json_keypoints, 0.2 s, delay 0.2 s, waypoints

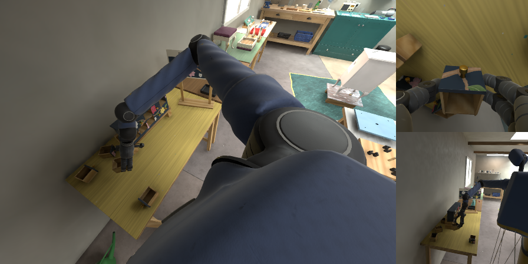R 644 15 136, 16 37 -91, -92 40 0, 65, tips 0 -44 176, 15 43 178, -15 43 178. Base. Camera 111 -59 864, 43 -42 -80, -70 -71 0
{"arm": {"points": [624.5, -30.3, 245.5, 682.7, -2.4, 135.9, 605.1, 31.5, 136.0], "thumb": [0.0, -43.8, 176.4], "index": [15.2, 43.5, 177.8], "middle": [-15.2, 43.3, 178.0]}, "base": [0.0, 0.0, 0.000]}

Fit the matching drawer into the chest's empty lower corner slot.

{"arm": {"points": [587.4, -102.6, 263.2, 647.4, -103.8, 153.4, 607.7, -45.2, 153.9], "thumb": [0.0, -28.3, 173.8], "index": [15.2, 32.0, 176.0], "middle": [-15.2, 32.4, 176.1]}}
